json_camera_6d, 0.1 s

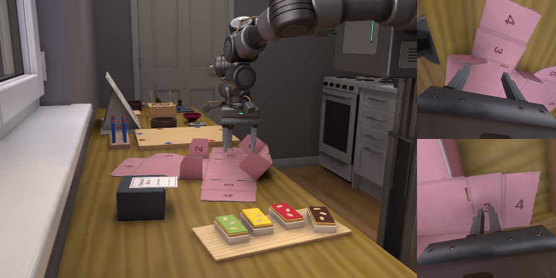R 76 20 1446, 0 97 23, -4 -23 97, 12. L 92 25 1165, 0 97 23, -100 0 -1, 70. Camera 1206, 0 -97 -23
{"right": {"position": [0.076, 0.020, 1.446], "rotation": [-0.999, 0.006, -0.039, -0.039, -0.233, 0.972], "gripper": 0.012}, "left": {"position": [0.092, 0.025, 1.165], "rotation": [0.014, 0.230, -0.973, -1.000, 0.002, -0.013], "gripper": 0.070}}

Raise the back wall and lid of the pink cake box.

{"right": {"position": [0.080, 0.036, 1.391], "rotation": [-0.999, 0.006, -0.039, -0.039, -0.233, 0.972], "gripper": 0.052}, "left": {"position": [0.076, 0.018, 1.162], "rotation": [0.048, 0.230, -0.972, -0.999, 0.011, -0.047], "gripper": 0.070}}
